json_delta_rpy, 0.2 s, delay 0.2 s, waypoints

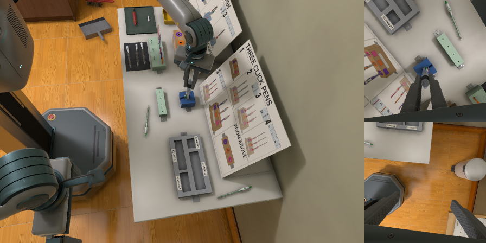R 346 -534 287, 0 0 -100, 0 -100 0, 128. L 686 -77 122, 0 1 -100, -90 43 0, 18. Camera 528 -656 922, 12 46 -88, 99 -11 8

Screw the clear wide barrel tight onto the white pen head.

{"right": {"position": {"x": -0.5, "y": 0.0, "z": 0.2}, "rotation": {"roll": -0.1, "pitch": -0.1, "yaw": 0.0}}, "left": {"position": {"x": -0.1, "y": 0.1, "z": -0.1}, "rotation": {"roll": -0.5, "pitch": 0.1, "yaw": -27.9}, "grip": 0.09}}
